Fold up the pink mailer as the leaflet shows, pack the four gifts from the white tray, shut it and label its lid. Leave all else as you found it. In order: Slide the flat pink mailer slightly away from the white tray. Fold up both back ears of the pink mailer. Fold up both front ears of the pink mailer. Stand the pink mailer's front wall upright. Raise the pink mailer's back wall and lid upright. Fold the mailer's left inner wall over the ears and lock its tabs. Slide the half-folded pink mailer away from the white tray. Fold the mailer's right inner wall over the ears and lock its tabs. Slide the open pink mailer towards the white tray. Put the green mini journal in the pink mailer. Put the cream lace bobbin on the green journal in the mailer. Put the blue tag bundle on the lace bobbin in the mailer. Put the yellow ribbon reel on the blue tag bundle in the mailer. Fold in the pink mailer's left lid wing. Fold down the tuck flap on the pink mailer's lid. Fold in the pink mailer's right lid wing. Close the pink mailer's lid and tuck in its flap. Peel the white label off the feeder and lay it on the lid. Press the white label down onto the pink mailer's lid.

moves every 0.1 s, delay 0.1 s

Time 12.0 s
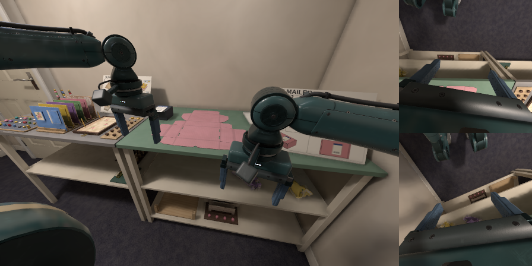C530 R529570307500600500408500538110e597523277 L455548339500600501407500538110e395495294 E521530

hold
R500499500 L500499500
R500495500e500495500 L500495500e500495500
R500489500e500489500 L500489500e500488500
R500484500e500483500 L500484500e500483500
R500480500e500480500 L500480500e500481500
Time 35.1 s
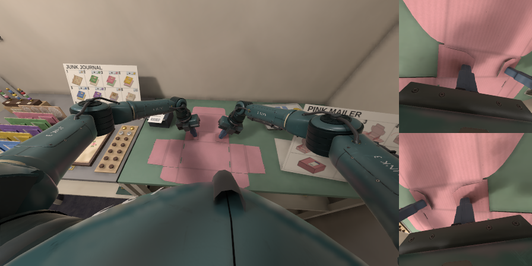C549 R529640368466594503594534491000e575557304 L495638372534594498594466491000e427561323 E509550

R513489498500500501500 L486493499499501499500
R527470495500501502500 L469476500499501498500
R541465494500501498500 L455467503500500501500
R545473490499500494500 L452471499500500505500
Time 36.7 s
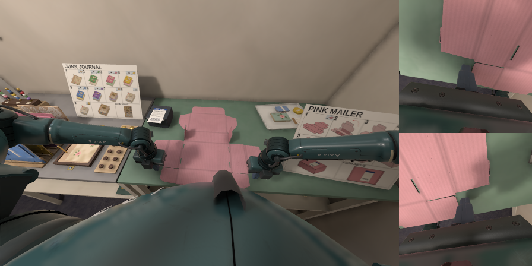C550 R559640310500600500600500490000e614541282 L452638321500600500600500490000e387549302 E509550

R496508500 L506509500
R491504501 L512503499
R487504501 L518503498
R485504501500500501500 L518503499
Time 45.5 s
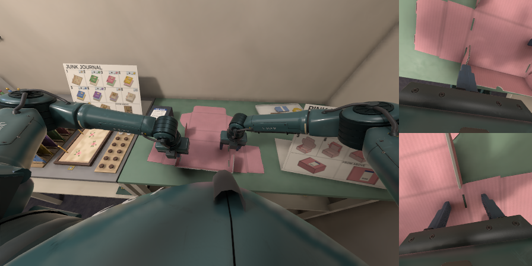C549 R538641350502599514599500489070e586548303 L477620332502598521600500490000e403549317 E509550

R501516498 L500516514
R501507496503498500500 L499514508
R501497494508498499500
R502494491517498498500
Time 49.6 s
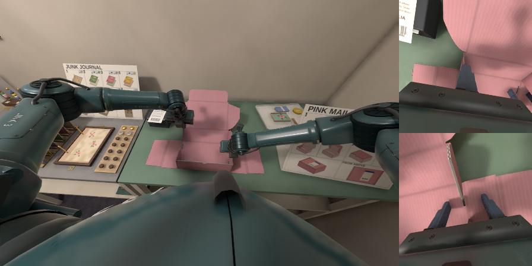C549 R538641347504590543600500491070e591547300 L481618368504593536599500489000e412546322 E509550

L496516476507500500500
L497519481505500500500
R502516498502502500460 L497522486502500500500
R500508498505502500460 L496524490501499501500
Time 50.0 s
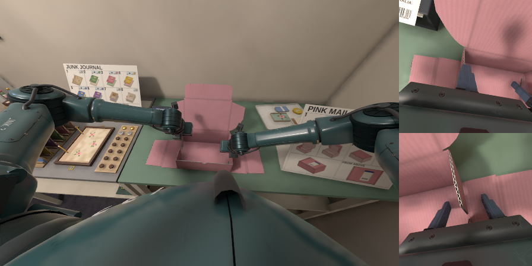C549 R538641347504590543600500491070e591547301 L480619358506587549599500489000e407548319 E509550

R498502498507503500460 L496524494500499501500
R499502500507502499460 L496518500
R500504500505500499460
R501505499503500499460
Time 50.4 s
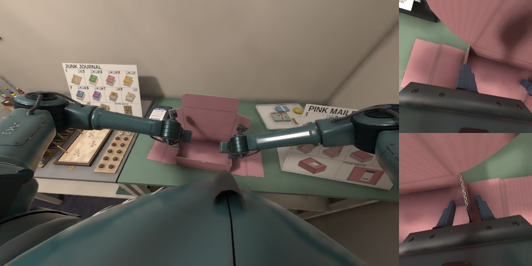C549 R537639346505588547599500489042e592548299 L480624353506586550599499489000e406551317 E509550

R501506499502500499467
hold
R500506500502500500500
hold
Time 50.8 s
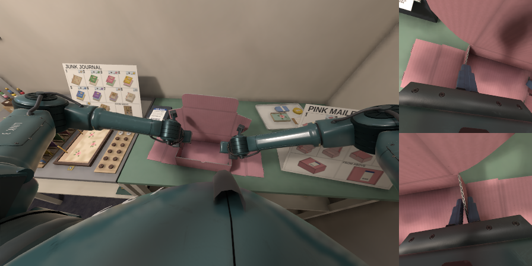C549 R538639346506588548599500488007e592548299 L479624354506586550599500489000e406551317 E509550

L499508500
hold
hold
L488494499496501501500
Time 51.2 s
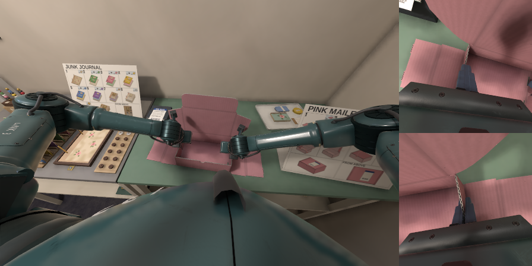C549 R538639346507588548599499487003e592548299 L479624353506586551599500489000e406552317 E509550

L475482497492501501500e478479491
L460485497489501501500e468476483
L447497495485501502500
L444507497483502503500
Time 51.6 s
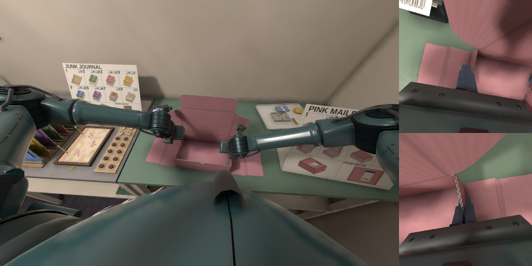C549 R537639346505588548599500489003e592548299 L466619351505592539599500487000e393543310 E509550

L446514501482502503500
L448522506482502503500
L453529509482502502500
L463536509486502502500
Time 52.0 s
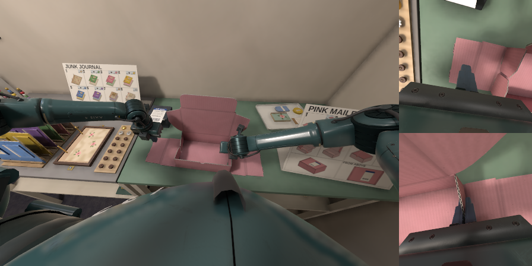C549 R537639346505588548599500489003e592548299 L445624352502599516599501485000e387542304 E509550

L475539507490502502500
L488531504495501501500e511510509
L498520501
L507509500
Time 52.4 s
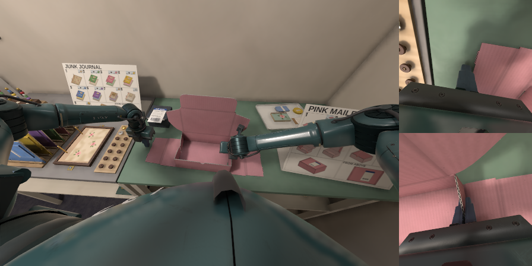C549 R537639345506588548599500489003e592548299 L433640355500600500598500483000e390547306 E509550

L513506498
L520505497
L525505496
L518501496499501496500
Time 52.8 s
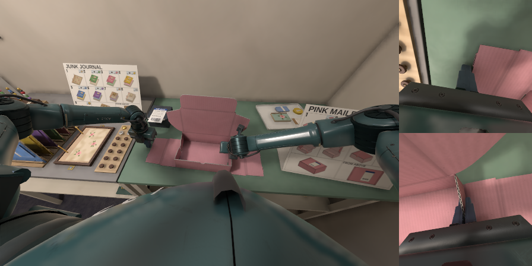C549 R537639346506588548599500489003e592548299 L436640356499600501599501484000e392547308 E509550

L515498497498501491500
L511494499497501487500
L510491499497501484500
L511489499497501482500
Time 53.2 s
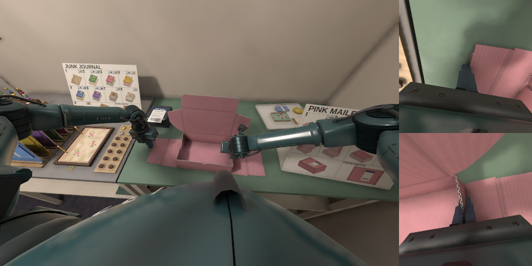C549 R538639345507588547599499487003e592547299 L438639355507600499598493484000e391548307 E509550

L512488499497501482500
L514487499498501484500
L516487498498501486500
L520488497498501488500
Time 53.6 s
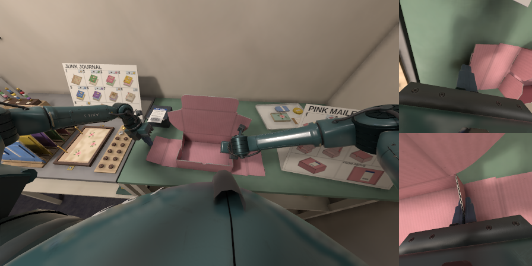C549 R538639346507588547599499487003e592548299 L439634355530595495594470484000e386548302 E509550

L523491497498501489500
L520497497499501492500
hold
hold
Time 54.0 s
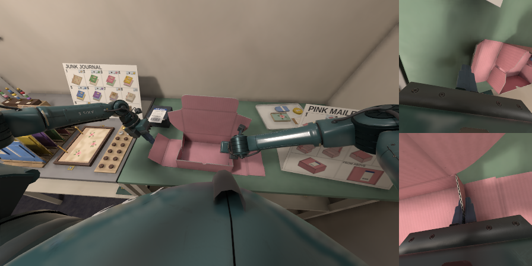C549 R538639346507588547599499487003e592548299 L444629354542590493589457485000e384548300 E509550

hold
L505502500
L504502500500500500524
L505502495500498498500
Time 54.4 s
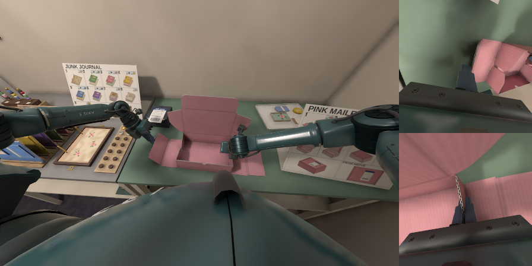C549 R538639346507588548599499487003e592548299 L445630354543590493589456484000e384548300 E509550

L507503487501495495536
L509502486504493492500
L511499492506494491532
L518495497507495488500
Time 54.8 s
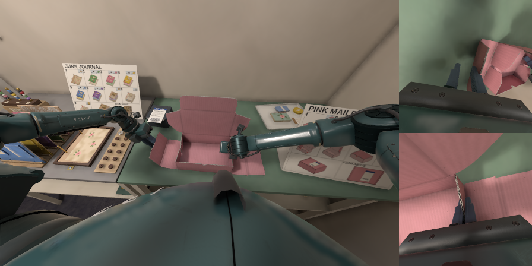C549 R538639346506588547599500488003e592547299 L447630349550586501586450490033e380548294 E509550

L524493498507495486522
L525492499507494484500
L531491500507493481500
L533493500506493485500
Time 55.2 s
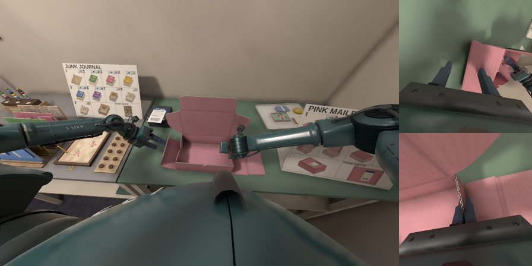C549 R537639346506588548599500488003e592548299 L455627348565575512576435491060e378550290 E509550

L532495499506493493500
L532496498505495499500e507494514
L531499497502498503496
L527500498500500505500
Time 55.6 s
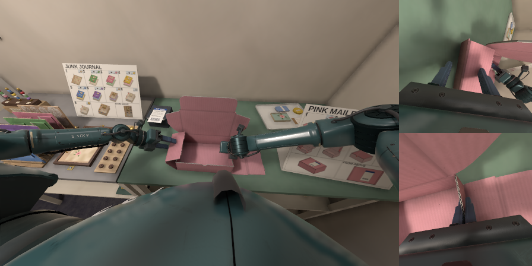C549 R537639346506588548599500488003e592548299 L469624348573563526567426491060e379552292 E509550

L522500498500500506500
L518500498500500506500e513494517
L515502498501501510494e509511507
L509506501502500519500e511518507
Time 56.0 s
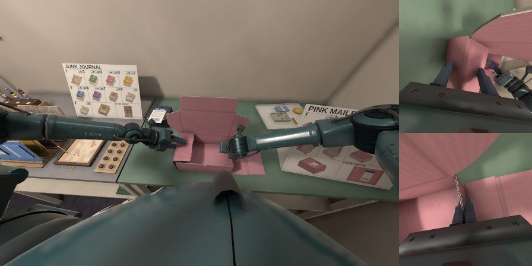C549 R537639346506588548599500488003e591548299 L479623346568568526572431490057e386546302 E509550

L508506504504498523493e517513514
L506508506506498521500e521508518
L506508506506499518500
L505510507505499517500
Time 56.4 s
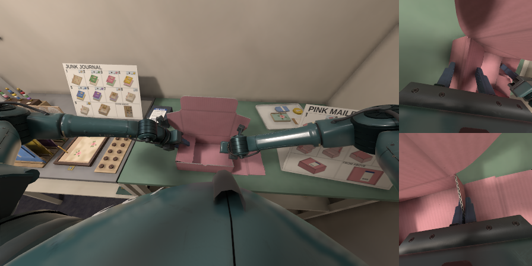C549 R538639346507588547599500487003e592548299 L481626347543584532590458489046e392551307 E509550

L504511508505499516500
L503512508505500516500
L502513508505500516500
L501513507506500517500
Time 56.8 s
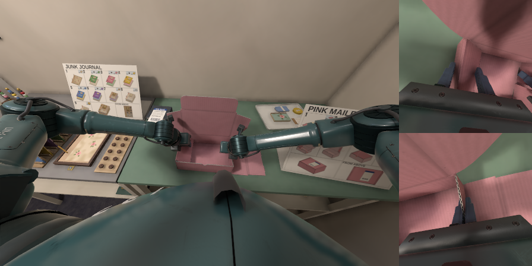C549 R538639346507588548599499487003e592548299 L482629349519590540598484488046e403553315 E509550

L500511505504500512500
L500506503e510502504
Le503498502
hold
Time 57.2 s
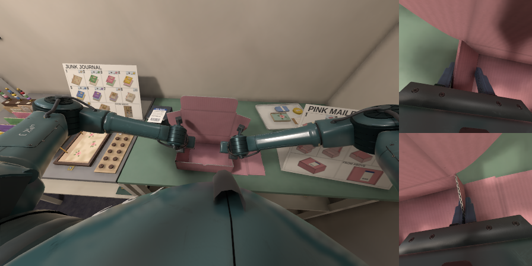C549 R538639346507588548599499487003e592548299 L482632351504589545599502488046e411555319 E509550

hold
R500501501500500500500 L500501501500500500500
hold
hold
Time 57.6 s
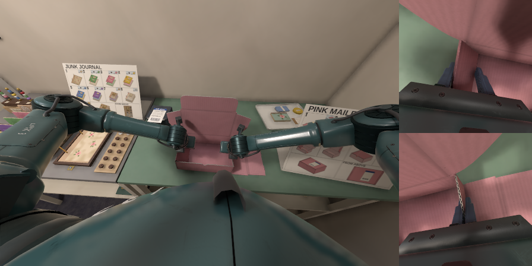C549 R538639345507588547599499487003e592547299 L482632351504589546599502488046e411554319 E509550

hold
hold
R499505501503498500500 L497502503502501506490
R498508500504497500500 L493503505504501510490
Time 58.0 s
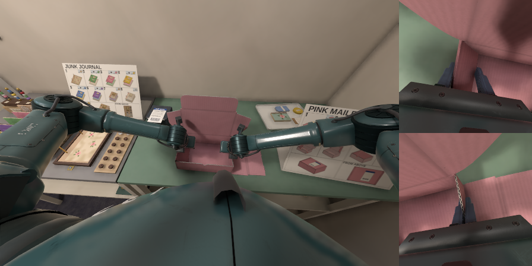C549 R538639346507588547599499487003e592548299 L482632351501588547599505488041e412554319 E509550

R498508500504497500500 L494501505502501505490
L494500504500500498490
L494500504499500493490
L493500504499499493490
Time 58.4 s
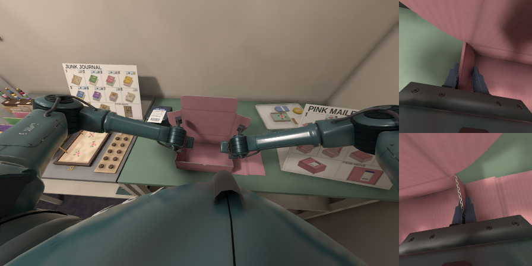C549 R538639346506588548599500487003e592548299 L480632352503588548599503487026e409554318 E509550

R498508500 L494500504500499496490
L496500503500500500490
L497500503500500501490
L497500503500500501490
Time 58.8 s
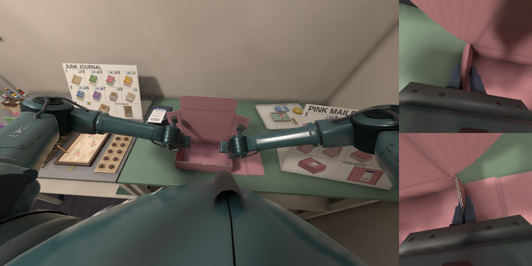C549 R537639346506588548599500488003e591548299 L479632352507588547599499487019e407554317 E509550

L498500503500500501491
L498500503500500501506
L499501501501499505500
L500503498501498512484
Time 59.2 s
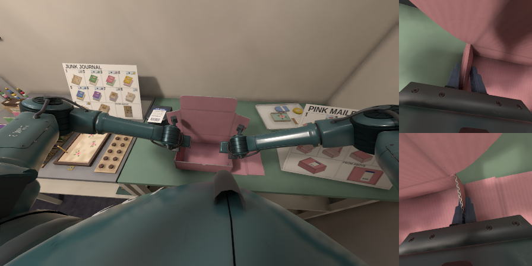C549 R537639346506588548599500488003e592548299 L478632352506588548599500488024e407554317 E509550

L501503497501499510500
L500501497500500501500
L500501498499500495500e492497497
L498501499499500493500
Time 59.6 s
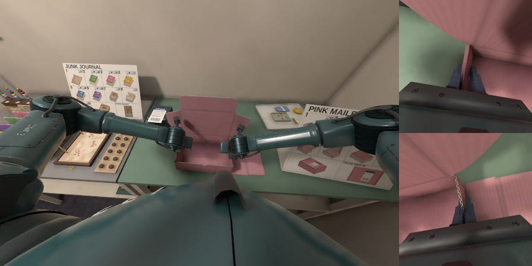C549 R537639346505588548599500489003e592548299 L478632352499587549599507489019e411555318 E509550

L498501500499500495500
hold
hold
L499501500
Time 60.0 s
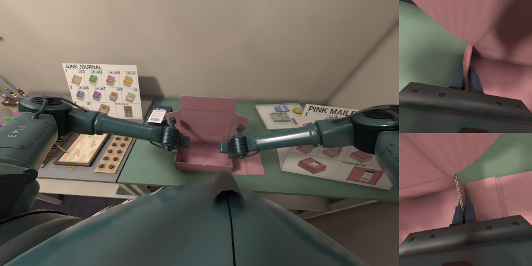C549 R537639346505588548599500489003e592548299 L477632352506587548599499489013e406554316 E509550

hold
hold
hold
hold
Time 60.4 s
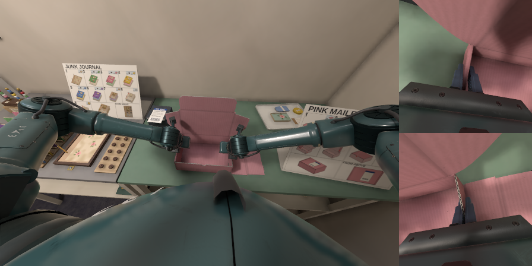C549 R537639346505588548599500489003e592548299 L477632352505587548599500490011e406554316 E509550

hold
hold
hold
hold
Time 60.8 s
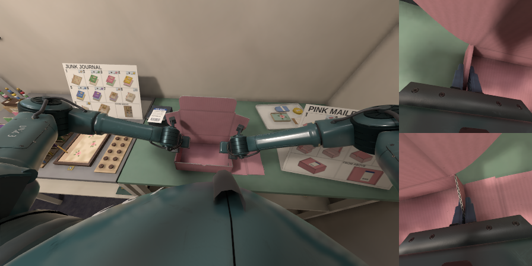C549 R537639346505588548599500489003e592548299 L477632352505588548599500490010e406554316 E509550

hold
hold
hold
hold
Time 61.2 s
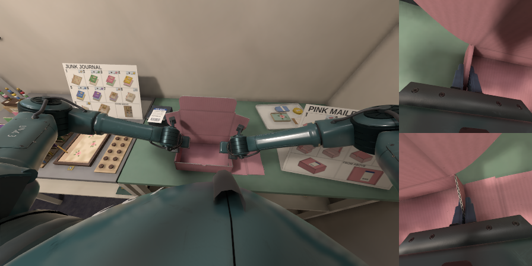C549 R537639346505588548599500489003e592548299 L477632352505588548599500490010e406554316 E509550

hold
hold
hold
hold
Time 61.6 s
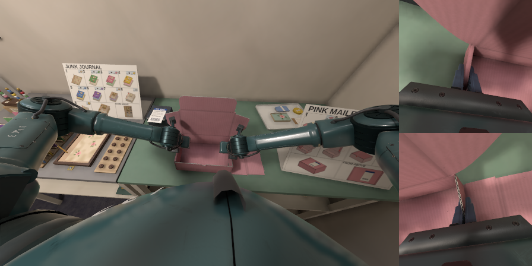C549 R537639346505588548599500489003e592548299 L477632352505588548599500490009e406554316 E509550

hold
L501501500500500500517
hold
hold
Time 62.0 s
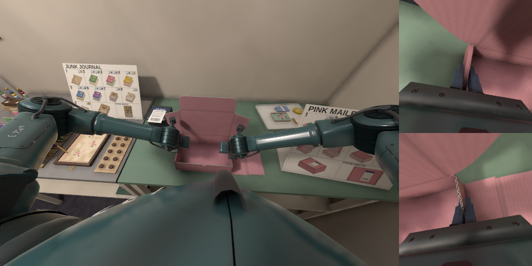C549 R537639346505588548599500489003e592548299 L477632351505587548599500490021e406554316 E509550

hold
hold
L501506497496499504500
L503514491491498510481
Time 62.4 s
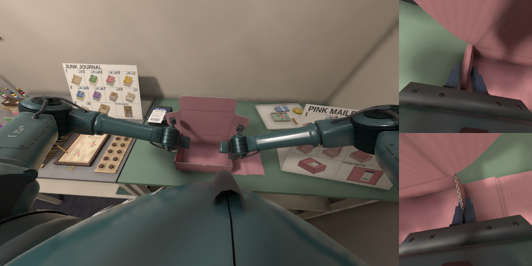C549 R537639346505588548599500489003e592548299 L477632351504588548599500490027e406554316 E509550

L503513490492499508500
L501507494495500500500
L501505496497500496500
L499504497498500496500
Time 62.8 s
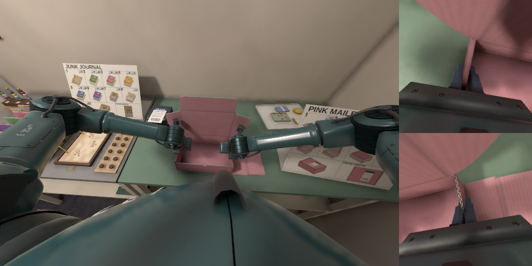C549 R537639346505588548599500489003e592548299 L477635349500592540600504491013e410555318 E509550

L498504498499500497500
L498503498
hold
L499503499499501501497
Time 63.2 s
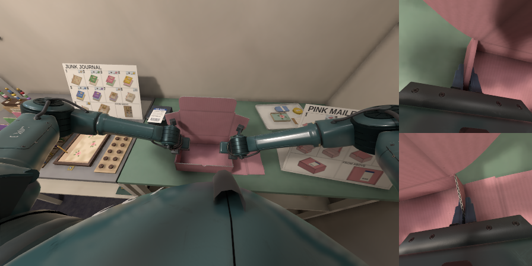C549 R537639346505588548599500490003e592548299 L477635349504592540600499492010e407555316 E509550

hold
L499503499499500501500
hold
hold
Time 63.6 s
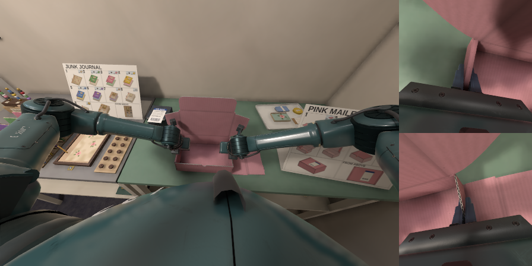C549 R537639346505588548599500490003e592548299 L477635349504592540600500492009e407555317 E509550

hold
hold
L499506500502500502500
L499509500505500502500
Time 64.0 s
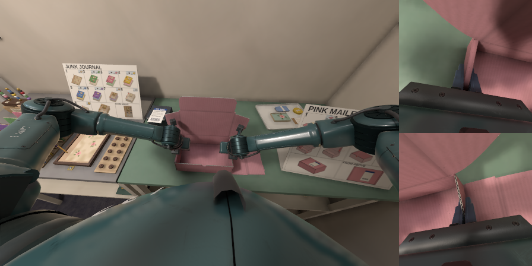C549 R537639346505588548599500490003e592548299 L477635349503592540600500492009e407555317 E509550

L499513500506500503500
L499515500506500504500
L498516499504499505500
L497518499503499507510
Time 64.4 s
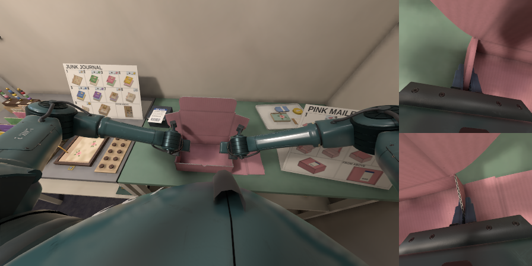C549 R537639346505588548599500490003e592548300 L477636350502589546600502492010e407557317 E509550

L496520499503499510500e518509506
L496519500504500511500
L498518500
hold
